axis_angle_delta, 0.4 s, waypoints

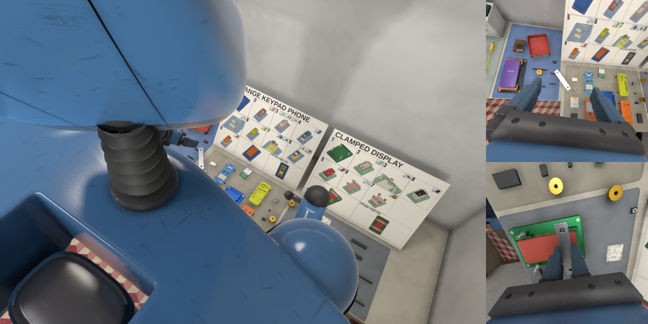R 459 -179 865, 0 -1 -100, 100 -1 0, 19. L 452 329 1029, 64 -7 -77, -11 -99 0, 94. Base. Camera -91 -190 1879, 54 27 -80, 54 -84 8

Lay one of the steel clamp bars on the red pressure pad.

right position: 0.0 0.0 -1.3; rotation: 0.24 -0.54 0.80 0.4; gripper: 0.9
left position: 0.0 0.0 0.0
base: 0.0 0.1 0.0
